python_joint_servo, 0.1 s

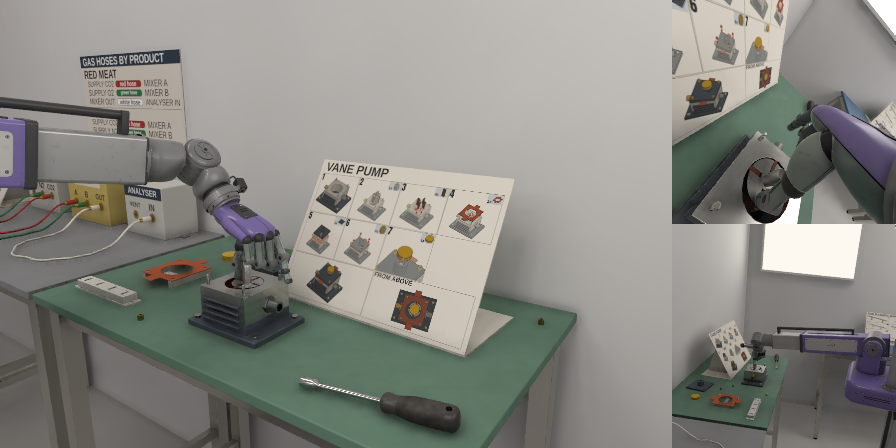R joints 4 82 138 -42 -72 82, 705 -161 918, 1 -8 -100, 24 -97 8, 65, tips 15 -10 122, 16 103 118, 6 37 87, -9 32 78, -18 32 70. Torso joints 700. Base. Camera 193 -888 1235, 67 70 -25, 72 -69 -1
arm.servo_j([0.068, 1.424, 0.138, -0.729, -1.259, 1.432])
arm.gripper.move(0.065)
arm.move_thumb(0.015, -0.010, 0.122)
arm.move_index(0.016, 0.103, 0.118)
arm.move_middle(0.006, 0.037, 0.087)
arm.move_ring(-0.009, 0.032, 0.078)
arm.move_little(-0.018, 0.032, 0.070)
torso.move(0.700)
base.move(0.000, 0.000, 0.000)

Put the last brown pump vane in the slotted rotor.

arm.servo_j([0.066, 1.425, 0.138, -0.735, -1.260, 1.434])
arm.gripper.move(0.062)
arm.move_thumb(0.015, -0.007, 0.123)
arm.move_middle(0.006, 0.037, 0.088)
arm.move_ring(-0.009, 0.031, 0.077)
arm.move_little(-0.017, 0.033, 0.071)
